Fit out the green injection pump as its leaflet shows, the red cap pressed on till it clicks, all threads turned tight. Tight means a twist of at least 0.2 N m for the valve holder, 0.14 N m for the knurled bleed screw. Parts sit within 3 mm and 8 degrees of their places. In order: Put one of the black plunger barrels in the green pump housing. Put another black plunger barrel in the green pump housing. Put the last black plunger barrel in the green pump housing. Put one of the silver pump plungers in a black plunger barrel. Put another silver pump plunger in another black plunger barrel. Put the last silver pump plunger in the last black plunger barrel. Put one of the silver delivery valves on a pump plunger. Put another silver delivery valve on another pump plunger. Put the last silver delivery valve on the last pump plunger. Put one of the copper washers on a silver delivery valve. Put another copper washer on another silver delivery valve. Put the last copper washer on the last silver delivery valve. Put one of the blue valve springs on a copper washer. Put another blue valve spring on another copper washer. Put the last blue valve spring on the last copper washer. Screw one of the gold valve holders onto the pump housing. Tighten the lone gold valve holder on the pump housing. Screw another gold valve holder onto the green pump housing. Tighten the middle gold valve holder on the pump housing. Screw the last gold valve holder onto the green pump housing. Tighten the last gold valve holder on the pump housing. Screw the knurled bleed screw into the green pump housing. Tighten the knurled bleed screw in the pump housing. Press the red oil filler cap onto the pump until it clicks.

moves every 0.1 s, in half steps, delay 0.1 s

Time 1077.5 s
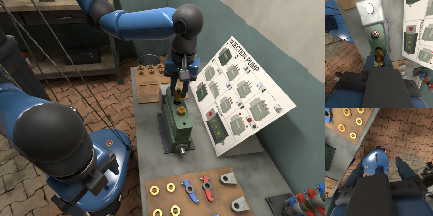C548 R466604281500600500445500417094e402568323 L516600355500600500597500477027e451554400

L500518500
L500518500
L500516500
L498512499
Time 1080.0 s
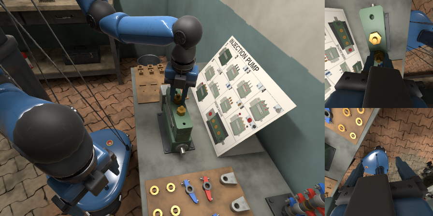C548 R466605281500600500445500417094e402568323 L516604355500600500407500537027e451555401

L499498502500610500500
L500498500500610500500
L500498500500610500500
L500498500498610499500
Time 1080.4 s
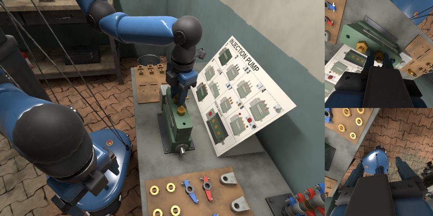C548 R466604281500600500445500417094e402568323 L516604355500600500465500594027e451555401

L500498500500602500500
L500498500500586500500
L500498500500550500500
L500498500500518500500
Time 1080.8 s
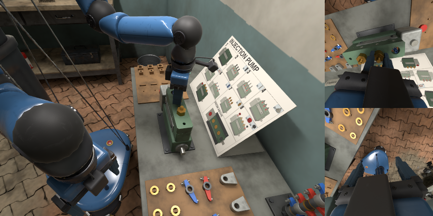C548 R466604281500600500445500417094e402568323 L516604355500600500533500594027e451555401

hold
hold
L500500500500498500510
hold
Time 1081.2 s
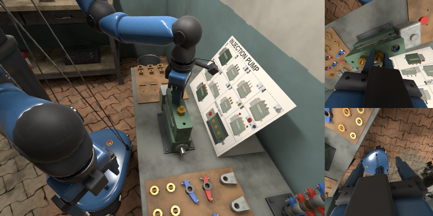C548 R466604281500600500445500417094e402568323 L516604355500600500536500593027e451555401

L500500500500500500500
hold
L500500500500494500500
L499500502500466500500
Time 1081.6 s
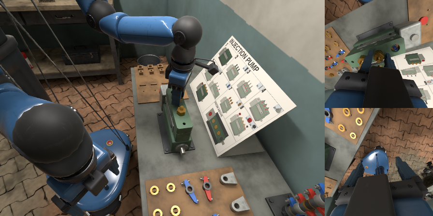C548 R466604281500600500445500417094e402568323 L516604355500600500535500594037e451555401

L499498502500432500500
L497498501500408500500
L498500499500396500500
L500500500500392500500
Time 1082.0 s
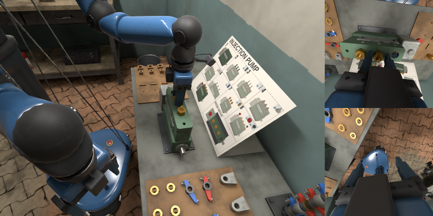C548 R466604281500600500445500417094e402568323 L516604355500600500472500596037e451555401

L500500500500390500500
L500500500500390500500
L500500500500390500500
L500498500500390500500
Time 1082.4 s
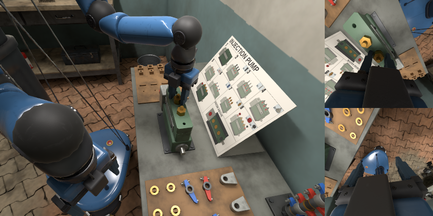C548 R466604281500600500445500417094e402568323 L516604355500600500410500543037e451555401

L499498502500390500500
L499500502500390500500
L500500500500390500500
L500500500500390500500
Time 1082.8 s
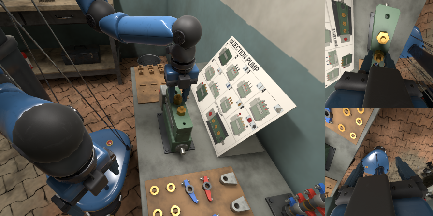C548 R466604281500600500445500417094e402568323 L516604355500600500408500462037e451555401

L500498500500390500500
L498500499500390500500
L500500500500390500500
L500500500500390500500
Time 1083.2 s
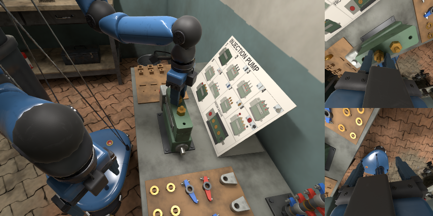C548 R466604281500600500445500417094e402568323 L516604355500600500476500403037e451555401

L500498500500390500500
L500498500500390500500
L500500500500390500500
L500500500498390499500
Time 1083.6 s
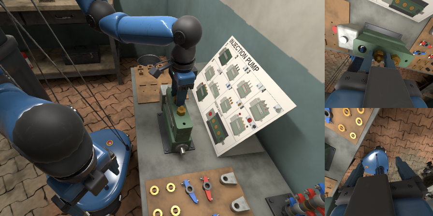C548 R466604281500600500445500417094e402568323 L516604355500600500556500417037e451555401

L500500500498390499500
L497500501500390500500
L497498501500392500500
L500498500500402500500
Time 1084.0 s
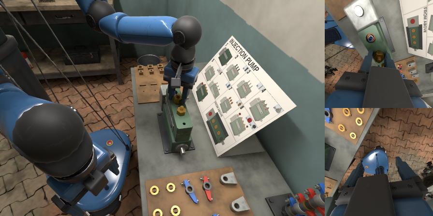C548 R466604281500600500445500417094e402568323 L516604355500600500597500476037e451555401

L500500500500418500500
L500500500500450500500
hold
hold
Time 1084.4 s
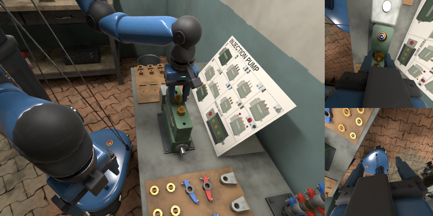C548 R466604281500600500445500417094e402568323 L516604355500600500599500515037e451555401

L500500500500500500482
hold
hold
hold
hold
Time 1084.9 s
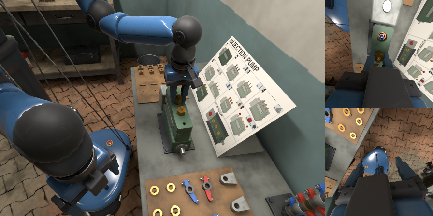C548 R466604281500600500445500417094e402568323 L516604355500600500599500516027e451555401

hold
L500498500500506500500
L500498500500536500500
L498498499500568500500
L498498499500592500500
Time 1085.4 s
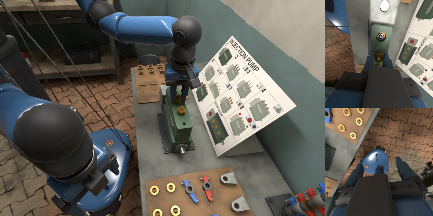C548 R466604281500600500445500417094e402568323 L516604355500600500600500497027e451555401

L498498499500604500500
L498498499500608500500
L498498499500610500500
L497498501500612500500
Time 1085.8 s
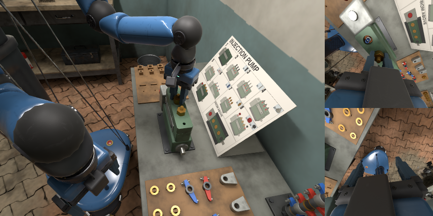C548 R466604281500600500445500417094e402568323 L516604355500600500561500420027e451555401

L497498501500610500500
L497498501500610500500
L497498501500610500500
L497498501500610500500
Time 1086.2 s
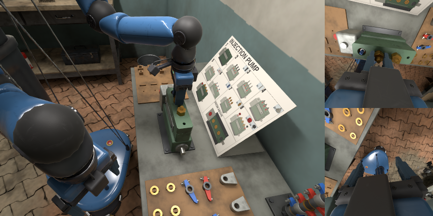C548 R466605280500600500445500417094e402568323 L516604355500600500491500400027e451555401

L497498501500610500500
L497498501500610500500
L497498503500610500500
L497498503500610500500
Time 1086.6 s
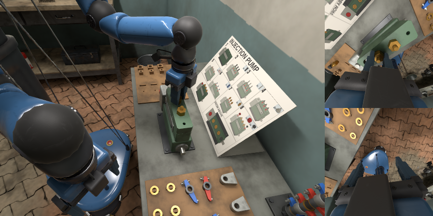C548 R466605280500600500445500417094e402568323 L516604355500600500420500440027e451555401

L497498503500610500500
L499498504500610500500
L499498504500610500500
L499498504500610500500
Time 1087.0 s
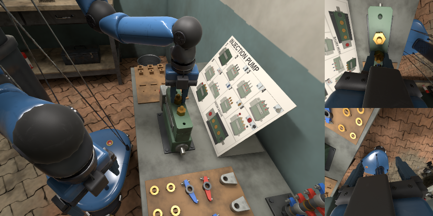C548 R466605280500600500445500417094e402568323 L516604355500600500404500529027e451555401

L499498504500612500500
L499498504500610500500
L499498502500610500500
L499498502500610500500
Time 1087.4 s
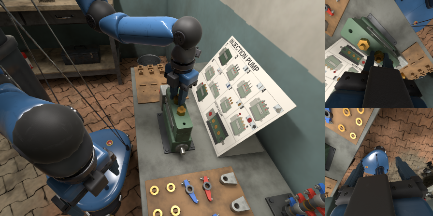C548 R466605280500600500445500417094e402568323 L516605355500600500448500586027e451555401

L499498502500608500500
L501498503500598500500
L499498502500582500500
L499498502500548500500
